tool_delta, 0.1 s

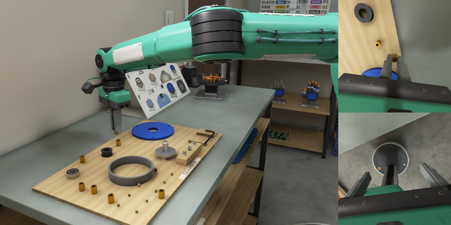R 498 25 1219, 0 100 -1, 62 1 78, 110. L -164 351 857, 0 100 0, -65 0 76, 12. Base. Camera 403, 0 33 94, 100 0 0

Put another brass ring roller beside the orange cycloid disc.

R500500500 L484506479500500500488 B500500500
